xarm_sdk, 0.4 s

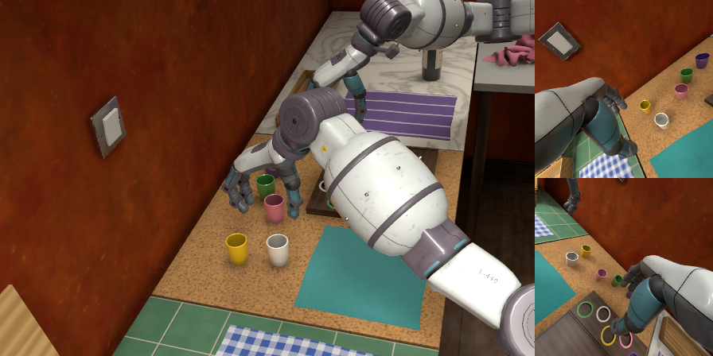R 757 -179 221, -1 0 -100, 98 18 -1, 77, tips 22 7 153, 34 104 155, 9 105 155. L 856 154 225, -1 0 -100, -97 25 1, 76, tips 22 -8 153, 33 -104 155, 9 -105 154. Camera 625 1017 916, 21 -79 -58, -98 -18 -10
right.set_servo_cartesian([757.4, -178.9, 221.2, -179.5, -0.2, 100.2])
right.set_gripper_position(547)
right.move_thumb(21.6, 7.3, 153.5)
right.move_index(33.6, 104.1, 154.9)
right.move_middle(8.8, 104.7, 154.5)
left.set_servo_cartesian([856.3, 154.4, 225.1, 179.5, -0.1, -104.3])
left.set_gripper_position(541)
left.move_thumb(21.8, -8.0, 153.2)
left.move_index(33.3, -103.8, 154.6)
left.move_middle(8.7, -104.5, 154.5)

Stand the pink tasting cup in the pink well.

right.set_servo_cartesian([825.0, -125.9, 163.2, -180.1, -0.2, 105.6])
right.set_gripper_position(520)
right.move_thumb(21.6, 9.4, 154.0)
right.move_index(33.6, 103.2, 154.9)
right.move_middle(8.9, 102.6, 154.5)
left.set_servo_cartesian([919.4, 106.8, 150.2, 180.2, 0.0, -112.1])
left.set_gripper_position(506)
left.move_thumb(21.8, -10.9, 153.3)
left.move_index(33.3, -101.9, 154.6)
left.move_middle(8.7, -102.4, 154.4)
